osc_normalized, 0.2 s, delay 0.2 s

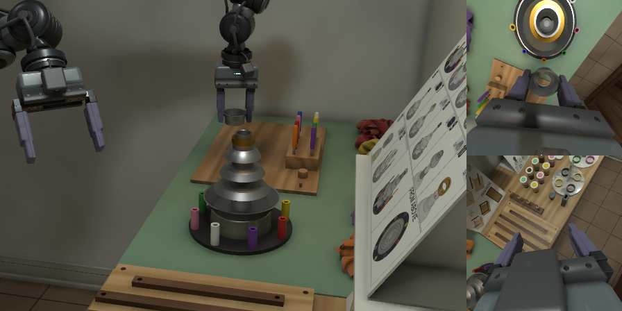R 371 -336 1197, 56 -32 -76, -50 -86 0, 94. L 349 209 1087, 0 0 -100, -81 -58 0, 54. Camera 1033 -952 1561, -47 79 -39, 86 52 2

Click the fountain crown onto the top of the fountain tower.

[0.000, 0.000, 0.000, 0.000, 0.000, 0.000, -1.00, 0.133, -0.138, 0.032, 0.000, 0.000, 0.000, 0.06]
